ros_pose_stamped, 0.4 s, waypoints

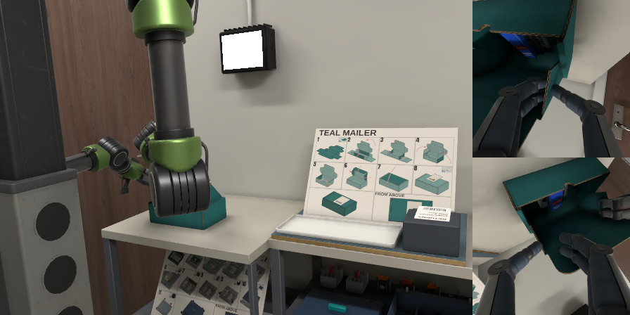R 456 17 156, 77 34 -54, -12 91 40, 27, tips 0 -23 145, 12 21 147, -12 21 146. L 508 202 118, 74 -33 -58, 26 94 -20, 0, tips 0 6 141, 12 -8 144, -12 -8 144. Base. Camera -515 -710 418, 85 50 -16, 50 -87 -6
right_pose: {position: {x: 0.4556, y: 0.0166, z: 0.1564}, orientation: {x: 0.036, y: 0.878, z: 0.213, w: 0.427}}
right_gripper: {position: 0.0265}
right_thumb: {thumb_x: 0.0000, thumb_y: -0.0227, thumb_z: 0.1454}
right_index: {index_x: 0.0115, index_y: 0.0209, index_z: 0.1468}
right_middle: {middle_x: -0.0115, middle_y: 0.0210, middle_z: 0.1465}
left_pose: {position: {x: 0.5077, y: 0.2016, z: 0.1184}, orientation: {x: 0.075, y: 0.886, z: -0.152, w: 0.433}}
left_gripper: {position: 0.0000}
left_thumb: {thumb_x: 0.0000, thumb_y: 0.0065, thumb_z: 0.1414}
left_index: {index_x: 0.0115, index_y: -0.0075, index_z: 0.1440}
left_middle: {middle_x: -0.0115, middle_y: -0.0077, middle_z: 0.1442}
base: {forward: 0.0000, left: 0.0000, turn_left: 0.000}

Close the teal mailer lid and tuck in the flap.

right_pose: {position: {x: 0.4280, y: 0.0319, z: 0.1813}, orientation: {x: 0.232, y: 0.824, z: 0.321, w: 0.405}}
right_gripper: {position: 0.0360}
right_thumb: {thumb_x: 0.0000, thumb_y: -0.0275, thumb_z: 0.1455}
right_index: {index_x: 0.0115, index_y: 0.0257, index_z: 0.1469}
right_middle: {middle_x: -0.0115, middle_y: 0.0257, middle_z: 0.1465}
left_pose: {position: {x: 0.5081, y: 0.2005, z: 0.1161}, orientation: {x: 0.076, y: 0.888, z: -0.152, w: 0.428}}
left_thumb: {thumb_x: 0.0000, thumb_y: -0.0074, thumb_z: 0.1346}
left_index: {index_x: 0.0115, index_y: 0.0097, index_z: 0.1337}
left_middle: {middle_x: -0.0115, middle_y: 0.0045, middle_z: 0.1383}
base: {forward: 0.0001, left: 0.0000, turn_left: 0.000}
